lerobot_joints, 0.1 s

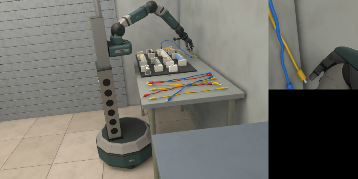R joints -12 60 76 4 -26, 754 146 879, 16 -24 -96, 84 54 0, 13, tips 15 27 125, 15 67 125, 6 43 74. Torso joints 686. Base. Camera -169 -1700 1371, 16 91 -39, 97 -22 -10
{"j1.pos": -12.0, "j2.pos": 59.6, "j3.pos": 75.9, "j4.pos": 4.3, "j5.pos": -26.5, "grip.pos": 14, "thumb_x.pos": 15.3, "thumb_y.pos": 27.0, "thumb_z.pos": 124.7, "index_x.pos": 15.1, "index_y.pos": 66.7, "index_z.pos": 125.4, "middle_x.pos": 6.5, "middle_y.pos": 43.4, "middle_z.pos": 74.1, "t1.pos": 686.1, "forward.pos": 0.0, "left.pos": 0.0, "turn_left.pos": 0.0}

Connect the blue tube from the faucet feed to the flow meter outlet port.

{"j1.pos": -11.2, "j2.pos": 62.8, "j3.pos": 73.4, "j4.pos": 3.5, "j5.pos": -26.1, "grip.pos": 14, "thumb_x.pos": 15.2, "thumb_y.pos": 27.0, "thumb_z.pos": 124.7, "index_x.pos": 14.9, "index_y.pos": 67.0, "index_z.pos": 126.0, "middle_x.pos": 6.4, "middle_y.pos": 43.5, "middle_z.pos": 74.3, "t1.pos": 686.2, "forward.pos": 0.0, "left.pos": 0.0, "turn_left.pos": 0.0}
